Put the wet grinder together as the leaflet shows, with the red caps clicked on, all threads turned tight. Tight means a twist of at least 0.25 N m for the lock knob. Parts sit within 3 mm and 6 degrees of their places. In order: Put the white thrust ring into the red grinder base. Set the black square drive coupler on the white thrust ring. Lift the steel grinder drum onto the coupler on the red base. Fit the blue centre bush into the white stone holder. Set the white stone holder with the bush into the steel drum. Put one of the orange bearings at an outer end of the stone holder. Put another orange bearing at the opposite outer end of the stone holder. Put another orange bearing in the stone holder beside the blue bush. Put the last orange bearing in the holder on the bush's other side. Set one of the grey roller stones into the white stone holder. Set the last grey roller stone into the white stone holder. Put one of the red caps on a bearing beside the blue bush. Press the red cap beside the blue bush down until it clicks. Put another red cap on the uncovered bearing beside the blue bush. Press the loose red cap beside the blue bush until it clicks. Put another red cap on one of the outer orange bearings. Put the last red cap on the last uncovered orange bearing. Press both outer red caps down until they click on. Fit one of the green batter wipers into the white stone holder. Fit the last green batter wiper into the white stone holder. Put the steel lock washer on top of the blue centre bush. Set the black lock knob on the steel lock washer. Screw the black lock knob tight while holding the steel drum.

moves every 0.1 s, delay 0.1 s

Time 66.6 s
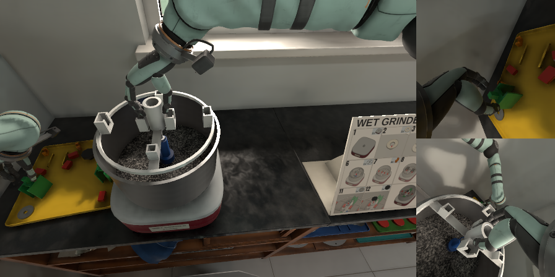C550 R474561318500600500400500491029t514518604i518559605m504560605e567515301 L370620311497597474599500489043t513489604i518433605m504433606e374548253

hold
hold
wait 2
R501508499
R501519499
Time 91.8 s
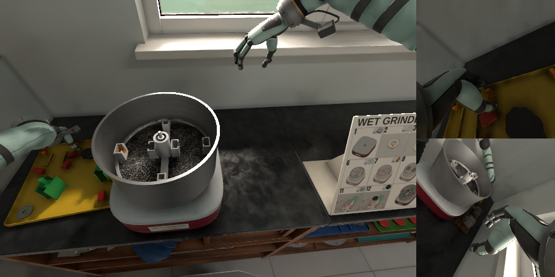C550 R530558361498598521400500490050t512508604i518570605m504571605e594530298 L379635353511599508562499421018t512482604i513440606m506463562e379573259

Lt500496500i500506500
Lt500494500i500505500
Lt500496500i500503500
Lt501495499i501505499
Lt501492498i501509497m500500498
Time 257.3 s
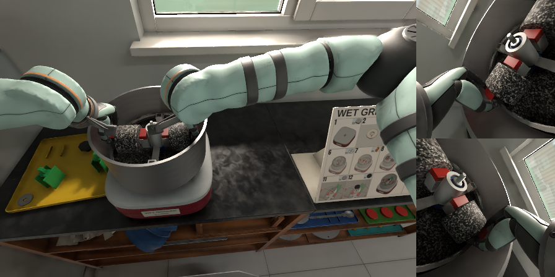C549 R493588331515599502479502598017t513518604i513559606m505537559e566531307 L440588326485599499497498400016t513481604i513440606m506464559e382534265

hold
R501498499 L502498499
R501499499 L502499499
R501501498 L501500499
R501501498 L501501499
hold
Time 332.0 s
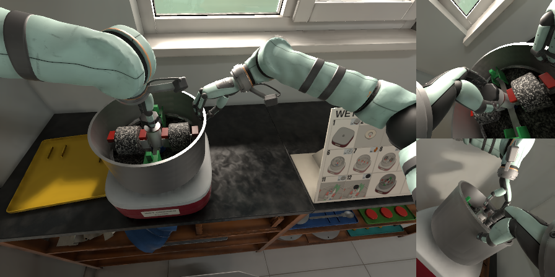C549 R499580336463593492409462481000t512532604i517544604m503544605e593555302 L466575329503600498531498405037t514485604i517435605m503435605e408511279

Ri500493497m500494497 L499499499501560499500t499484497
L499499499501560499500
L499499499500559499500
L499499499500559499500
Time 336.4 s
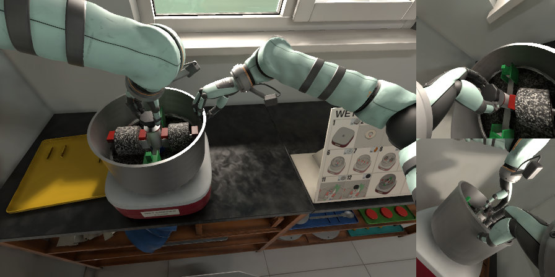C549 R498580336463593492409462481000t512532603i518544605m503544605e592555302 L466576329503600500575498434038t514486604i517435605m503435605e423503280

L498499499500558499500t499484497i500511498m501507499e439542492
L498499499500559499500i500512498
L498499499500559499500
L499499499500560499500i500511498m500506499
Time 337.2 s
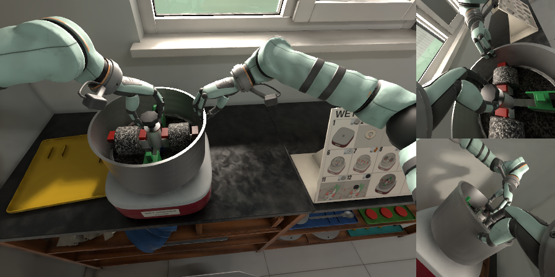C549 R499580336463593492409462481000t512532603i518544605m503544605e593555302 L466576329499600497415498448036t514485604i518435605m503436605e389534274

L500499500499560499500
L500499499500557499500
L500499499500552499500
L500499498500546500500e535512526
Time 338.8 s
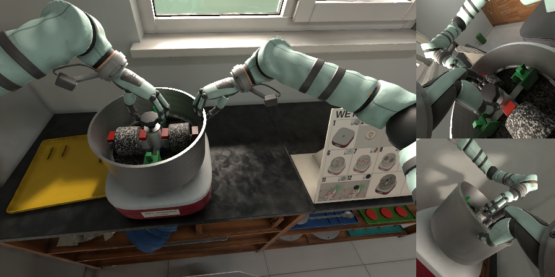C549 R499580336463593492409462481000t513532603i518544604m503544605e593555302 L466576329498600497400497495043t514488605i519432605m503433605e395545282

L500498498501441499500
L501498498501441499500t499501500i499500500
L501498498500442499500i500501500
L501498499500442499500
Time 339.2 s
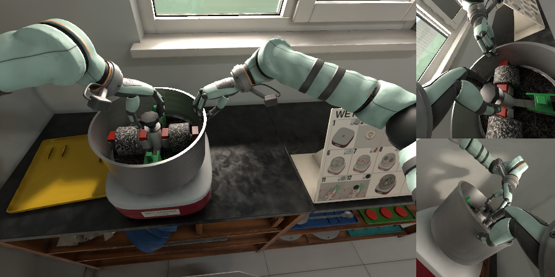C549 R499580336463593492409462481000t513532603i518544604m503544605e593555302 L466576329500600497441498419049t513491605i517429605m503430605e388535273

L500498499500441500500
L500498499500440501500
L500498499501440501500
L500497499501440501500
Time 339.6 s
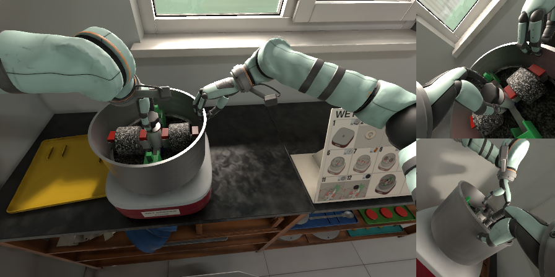C549 R499580336463593492409462481000t513532603i518544604m503544605e593555302 L466576329504600498526497403049t513491605i518430605m503430605e399522278

L500497499500441501500
L500498498500445502500e564464504
L500497498500465501500
hold
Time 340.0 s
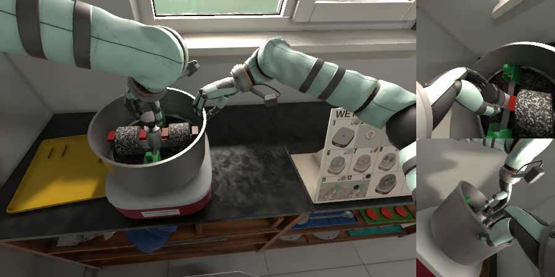C549 R498580336463593492409462481000t513532603i518544604m503544605e592555302 L466576329502600502588499453049t513491605i518430605m503430605e423506282

hold
L499499499500500501500
hold
L500498498500500500500
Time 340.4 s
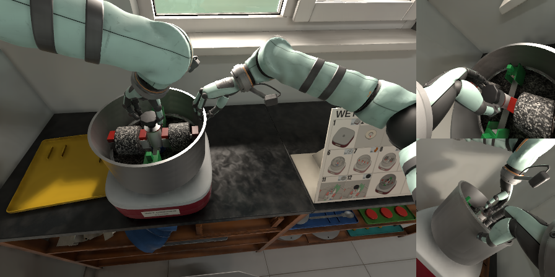C549 R499580336463593492409462481000t513532603i518544604m503544605e593555302 L466576329502600502590499457049t513491605i518430605m503430605e427504282

Lt500497500i500503500m501503500e502499500
L499499499500502500500t500492500i500508500m501509500
L500499499500504500500t500496500i500506500m500506500e499499499
L499499498500507500500t500495500i500503500m500501500e499497497
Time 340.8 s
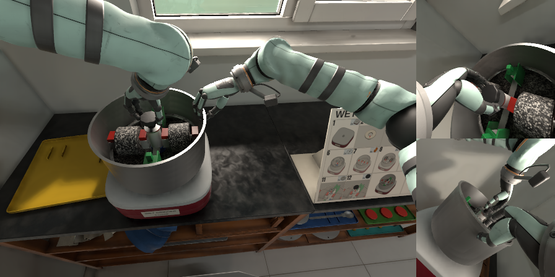C549 R499580336463593492409462481000t513532603i518544604m503544605e592555302 L466576329502600502590499455041t513488605i518434606m504435606e427503282

L499499498500514500500t500490498i500504499m500500499
L499499499500532499500t500483497i500508499m500503499
L499499499499549499500t500485497
L498499499500557500500t500484497i500512498m500506499e439538494
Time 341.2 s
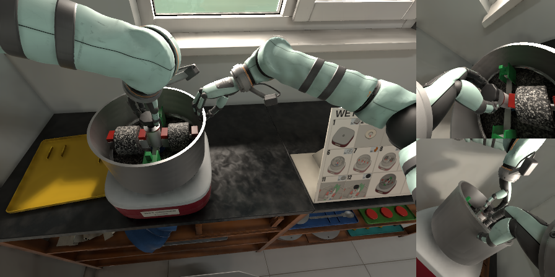C549 R498580335463593492409462481000t513532603i518544604m503544605e592555302 L466576329503600500568498427037t514485604i518435605m503435605e420504280

L498499499501559500500t500484497m500507499
L499499499500559499500
L499499499500559499500
L499499499500560499500
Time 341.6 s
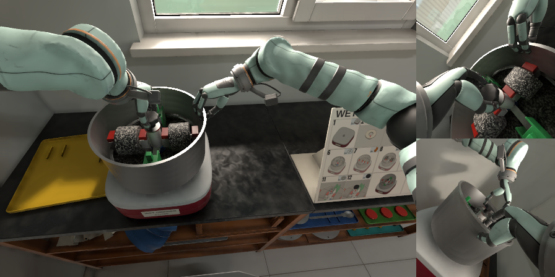C549 R499580336463593492409462481000t513532603i518544604m503544605e593555302 L466576329502600497487497401037t514485604i518436605m503436605e397519276

L499499499500560499500
L499499499500559499500
L499499499500559499500
L499499499500559499500
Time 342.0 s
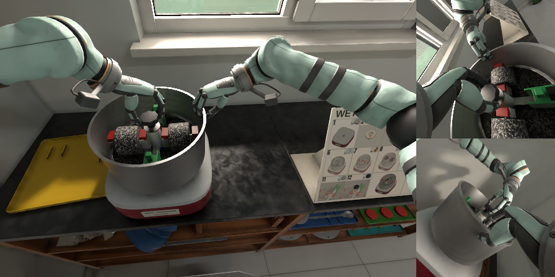C549 R499580336463593492409462481000t513532603i518544604m503544605e593555302 L466576329499600497414497448036t514485604i518435605m503436605e389532273

L500499499500558499500
L500499499499555499500
L500498498499552500500
Ri499493498m501492496 L500498498500538500500e530513521
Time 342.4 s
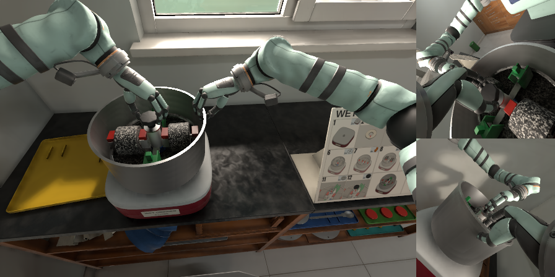C549 R499580335463593492409462481000t513532603i518544604m503544605e593554302 L466576329498600498408499539036t513485604i518435605m503436605e401542286

L500499499500517500500
hold
Lt498484497i499512498m501506498
Lt499485497i499511498
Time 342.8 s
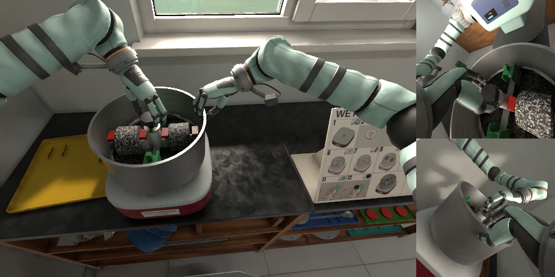C549 R499580335463593492409462481000t513532603i518544605m503544605e593555302 L466576329498600499415499553036t514485604i518435605m503436605e405545288

L499498499500499500500t499493499i500505499m500503499
L499498499500498500500t501500500i501500500m499500500
L500499499500495500500t501501500i500499500m500499500
L500499498500490500500t501502500i500499500m500499500
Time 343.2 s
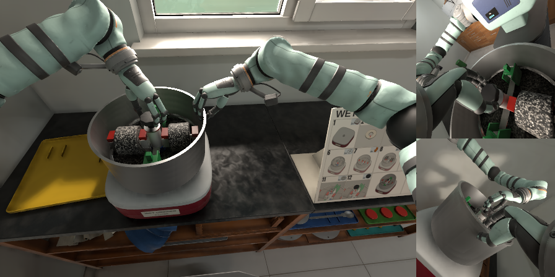C549 R499580335463593492409462481000t513532603i518544605m503544605e593555302 L466576329498600498414499550039t513486605i519434605m503435605e404545288

L499498498500475500500t500502500i500498500m500498500
L499498499500456500500t500503500i500497500m500497500
L499499499501445500500t500505500i499495500m500496500
L499498498501441500500t500504500i499497500
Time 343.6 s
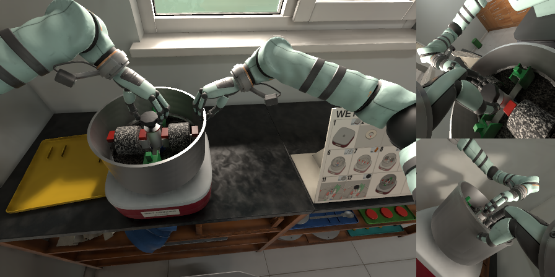C549 R499580335463593492409462481000t513532603i518544605m503544605e593554302 L466576329498600497400498504044t513489605i519432605m503432605e397545283

L500498498500441499500t499502500i499499500
L501498498500441499500
L501498498501441500500
L500498498501441500500
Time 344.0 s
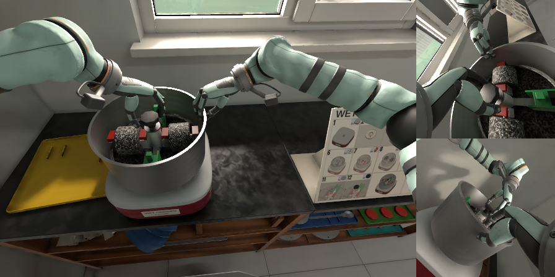C549 R499580336463593492409462481000t513532603i518543605m503544605e593555302 L466576329500600496435497424049t513492605i518429605m503430605e388535273

L500498499500441499500
L501498499500441500500
L501498499500441501500
L500498499501441501500
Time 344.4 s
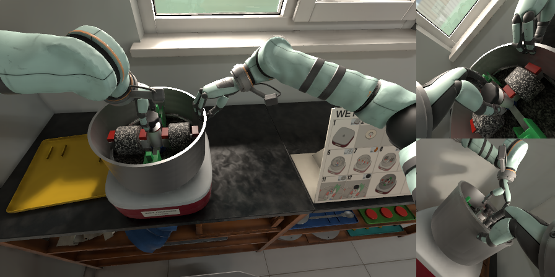C549 R499580336463593492409462481000t513532603i518543605m503544605e593555302 L466576329504600498517497402049t513492605i518429605m503430605e397523277

L499498499500441502500
L500498498499441502500e564463507
L500497498500456502500e554471501
L500496499501479501500
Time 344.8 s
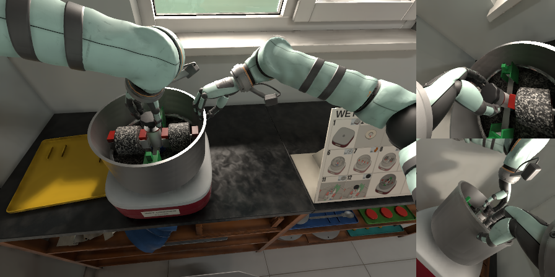C549 R499580336463593492409462481000t513532603i518544605m503544605e592555302 L466576329503600501586498448049t513492605i518430605m503430605e421507282

hold
hold
Lt500499500m500501500
L500499498500502501500t500494500i500506500m500506500
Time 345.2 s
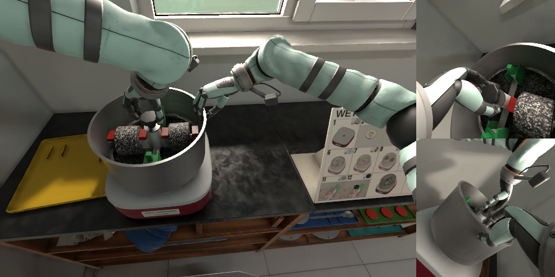C549 R499580336463593492409462481000t513532603i518544605m503544605e593554302 L466575329503600502591498458049t513492605i518430605m503430605e427503282

L500499498500505500500t500489500i500512500m500511500e501498499
L499499499500508500500t500496500i500502500m500501500e499496497
L499498499500513500500t500492499i500503499m500500499
L499499499500531500500t501486498i500506499m501501499
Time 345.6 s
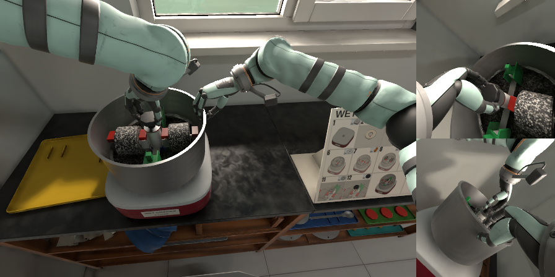C549 R498580336463593492409462481000t513532603i518544605m503544605e592555302 L466576329502600502586499449040t513488605i518434606m503435605e427502281

L499499499499550500500t500484497i500509499m501504499
L499499498500558499500t500483496i500511498m500506499e437539494
L499499499500559499500i500512498
L499499499500559499500t500484497m500507499
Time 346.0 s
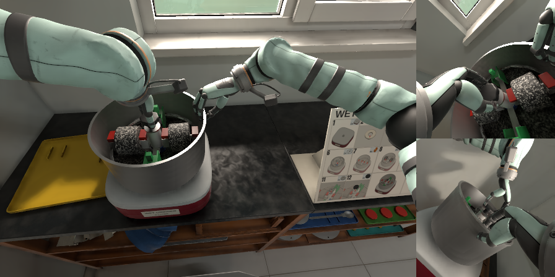C549 R499580336463593492409462481000t513532603i518544605m503544605e593555302 L466576329503600499530498405037t514484604i518435605m503435605e408511279

L499499499500559499500
L499499498500559499500m501506499
L499499499500560499500
L499499499500560499500
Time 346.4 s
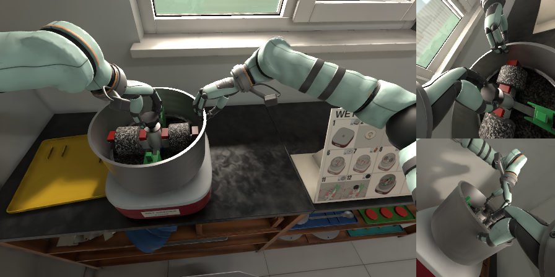C549 R499580336463593492409462481000t513532603i518544605m503544605e593555302 L466576329500600496445497416036t514484604i518435605m503435605e390526272

L500499499500559499500
L500499499500559499500
L500499499500559499500
L500499498500555499500
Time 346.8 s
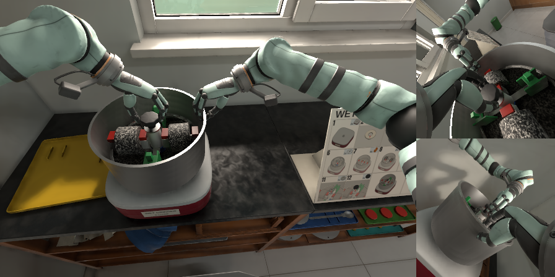C549 R499580336463593492409462481000t513532603i518544605m503544605e593555302 L466576329498600498400498501036t513484605i518435605m504435605e394540280

L500498498500551500500
L500499498500537500500e530513522
L500499498500516500500
hold
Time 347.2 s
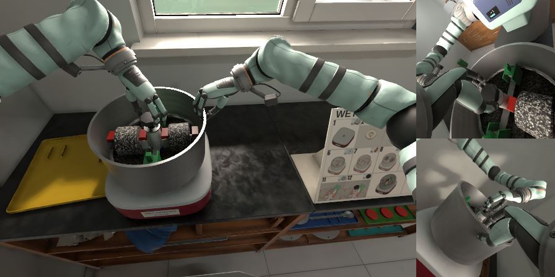C549 R499580335463593492409462481000t513532603i518544605m503544605e593554301 L466576329498600499414499552037t513485605i518435605m504436605e403544287

L499499498500500501500
hold
Lt502484497
Lt501492499i499505499m500503499
L500498498500499500500t500501500i500499500m500499500
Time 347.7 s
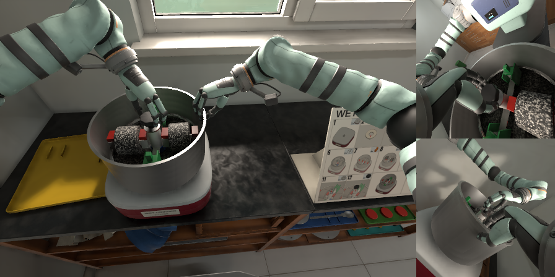C549 R499580335463593492409462481000t513532603i518544605m503544605e593554302 L466576329498600498415499552037t513485605i518435605m504436605e404544288

L500498498500495500500
L499499498500489500500t500501500i500498500m500498500
L499499499500475500500t500501500i500498500m500498500
L499499499500456500500t500503500i500496500m500497500
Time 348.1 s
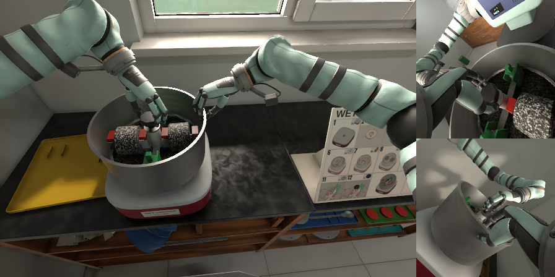C549 R499580335463593492409462481000t513532603i518544605m503544605e593554302 L466576329497600498408499540041t512487605i518433605m503434605e402544287

Rt502513496i499493497m501492495 L499498499501444500500t500505500i500495500m500496500
L499498498501441500500i500497500m500497500
L500498498500441500500i499500500
L501498499500442499500
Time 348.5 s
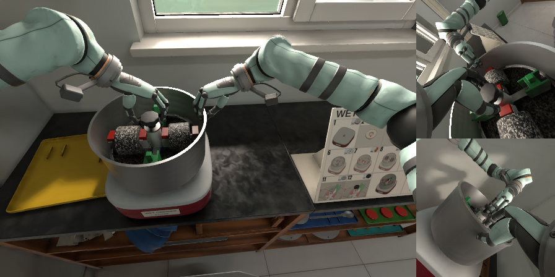C549 R499580335463593492409462481000t513531604i518543605m504543605e593554302 L466576329498600497408497460049t512491605i518429605m503430605e390541277

L501498499501442499500
L501498498501441500500t501500500
L500498499500441500500
L500498499500441500500
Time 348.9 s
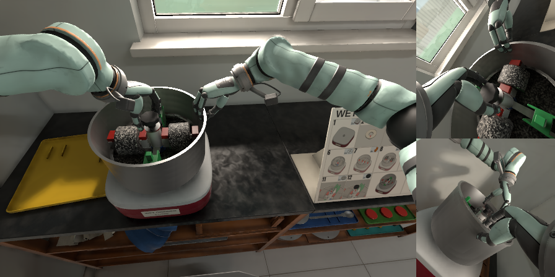C549 R499580336463593492409462481000t513531604i518543605m504543605e593554302 L466576328502600497473498404049t513492605i517430605m503430605e390529273

L501498499501440501500
L501497499501440501500
L500497499500441501500
L500498499499441502500e564464507
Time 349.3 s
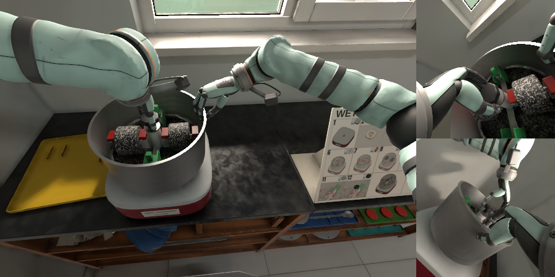C549 R499580336463593492409462481000t513531604i518543605m504544605e592554302 L466576329504600500567497425049t513492605i517430605m503430605e414510282

L500497499500456502500e553471501
L500496499501480501500
L499498498
hold
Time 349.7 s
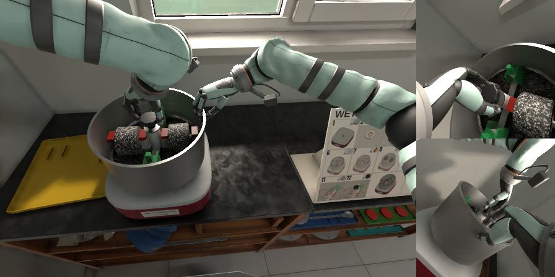C549 R498580336463593492409462481000t513532604i518544605m504544605e592555302 L466576329503600502590499457049t513492605i517430605m503430605e427503282

Lm500501500
L500499499500501500500t500494500i500506500m500506500
L500499498500503500500t500489500i500511500m500512500e501500500
L500498498500506500500t500496500i500505500m500505500e501496497
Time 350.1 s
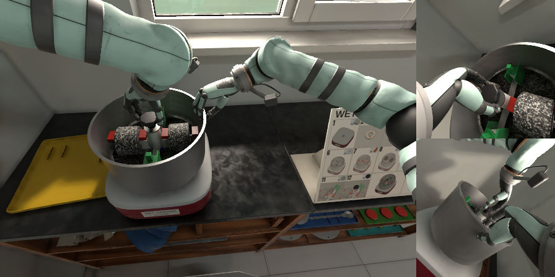C549 R499580336463593492409462481000t513532604i518544605m504544605e592555302 L466576329503600502590499456044t513489605i517433605m503433605e427503282

L499498499500510500500t500496500m500500499
L499499499500524500500t500490498i500506499m500500499
L500499499499543500500t500484497i500509498m500503499
L499499498499555500500i500509498
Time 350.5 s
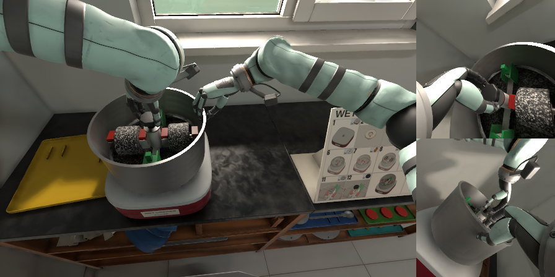C549 R498580336463593492409462481000t513532604i518544605m504544605e592555302 L466576329503600501574498433038t514486605i517435605m503436605e423503280

L499499498500559499500t499484497i500512498m500507499
L499499499501559499500i500513498
L499499499500559499500
L499499498500560499500
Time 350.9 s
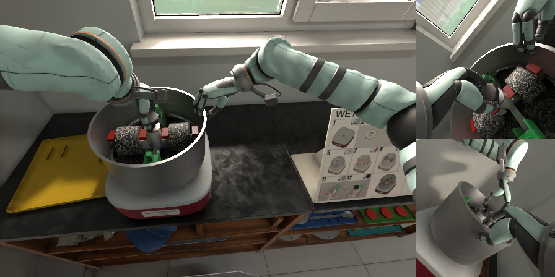C549 R499580336463593492409462481000t513532604i518544605m504544605e593555302 L466576329502600498496498400036t514485605i518435605m503436605e399517276

L499499498500560499500
L499499499500560499500
L499499499500559499500
L499499499500559499500
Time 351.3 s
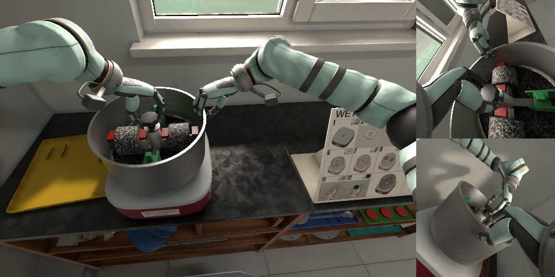C549 R499580336463593492409462481000t513532604i518544605m504544605e593555302 L466576329499600497419497441036t513485605i518435605m503436605e389530272

L500499499500559499500
L500499499499557499500
L500499498499553499500
L500498498500545500500e534516525
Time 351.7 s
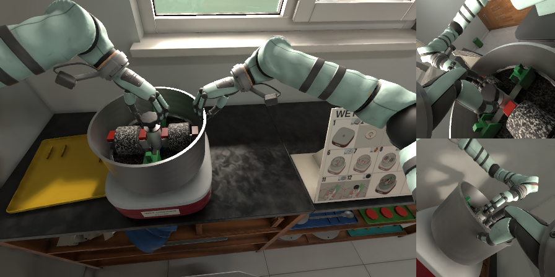C549 R499580336463593492409462481000t513532604i518544605m504544605e593554302 L466576329498600498403499523036t513485605i518435605m503436605e396540282

L500498498501525500500
hold
hold
hold
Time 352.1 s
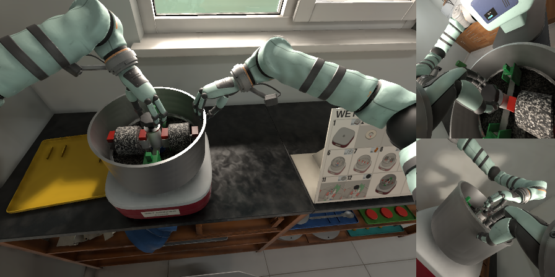C549 R499580335463593492409462481000t513532604i518544605m504544605e593554302 L466576329498600499415499552036t513485605i518436605m503436605e404544288

Lt500489498i499508499m501504499
L499498499500497500500t500498500i500502500m500501500
L499498499500493500500t500501500i500499500m500499500
L499499499500486500500t500501500i500499500m500499500
L499499499500467500500t501502500i500498500m500498500
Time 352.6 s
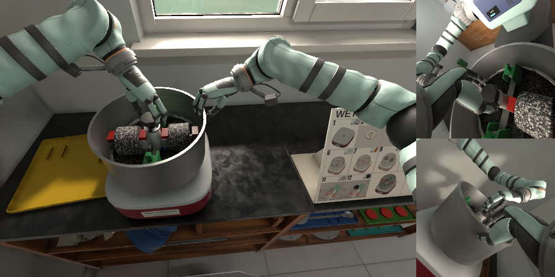C549 R499580336463593492409462481000t513532604i518544605m504544605e593555302 L466576329498600499412499548039t512487605i518435606m503435605e403544287

L499499499500450501500t501502500i500498500m500498500
L499499498500443500500t501505500i500495500m500495500
L499498498500441499500t500504500m500495500
L500498499501441499500m500497500
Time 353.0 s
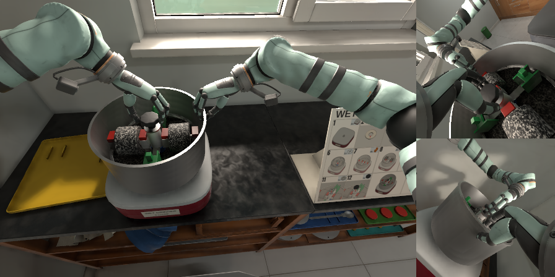C549 R499580336463593492409462481000t513532604i518544605m504544605e593555302 L466576329498600497401497484044t513489605i518431606m503432605e392542279

L501498499501441500500i499500500
Rt502514495 L501498498500441500500i500501500
L501498498500441499500
L500498499501441499500
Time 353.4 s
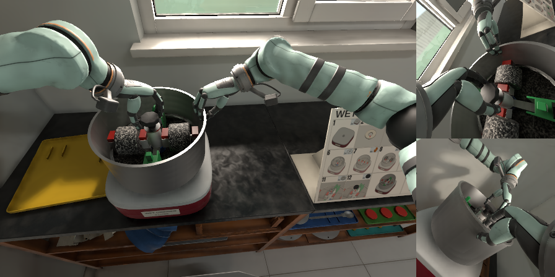C549 R499580336463593492409462481000t513532604i518544605m504544605e593555302 L466576329500600497450497413050t513492605i518429606m503429605e389531273

L500498499501441500500
L500498499500440501500
L500498499500440502500
L500498499500440502500
